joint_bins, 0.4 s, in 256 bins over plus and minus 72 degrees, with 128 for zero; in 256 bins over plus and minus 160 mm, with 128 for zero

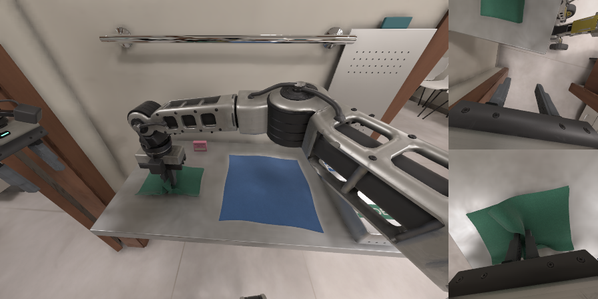R joints 95 -12 -102 64 -80 81 -97, 434 125 14, 0 0 -100, -16 -99 0, 10. L joints 88 77 -71 106 101 -104 -68, 383 364 122, -1 -11 -99, -99 16 0, 51. Torso joints 310. Base. Head -6 39. Camera 125 -9 374, 77 -8 -63, -10 -99 0

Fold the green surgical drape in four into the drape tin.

132 129 131 129 130 131 129 11 128 128 128 128 128 128 128 117 128 128 128 128 128 128
